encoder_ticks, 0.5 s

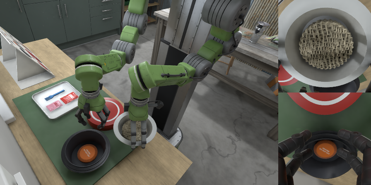R joints -27 16 31 67 121 146 23, 522 27 125, 3 1 -100, -57 82 0, 42, tips 19 -29 147, 18 30 146, -18 30 146, -18 -30 146. L joints -6 -38 85 63 124 143 4, 420 160 135, -1 0 -100, 60 80 -1, 126, tips 19 88 137, 18 -86 139, -18 -84 139, -18 90 137. Torso joints 696. Base. Camera 732 413 691, -57 -47 -68, -70 70 11
1742,2226,2402,2811,3429,3710,2315,42,19,-29,147,18,30,146,-18,30,146,-18,-30,146,1977,1610,3017,2769,3462,3671,2089,126,19,88,137,18,-86,139,-18,-84,139,-18,90,137,696,0,0,2048

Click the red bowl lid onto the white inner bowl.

1765,1875,2672,2938,3262,3899,2126,33,19,-25,146,18,25,146,-18,25,146,-18,-25,146,1929,1937,2866,2577,3487,3637,2162,126,19,83,140,18,-82,141,-18,-78,142,-18,88,138,697,0,0,2048
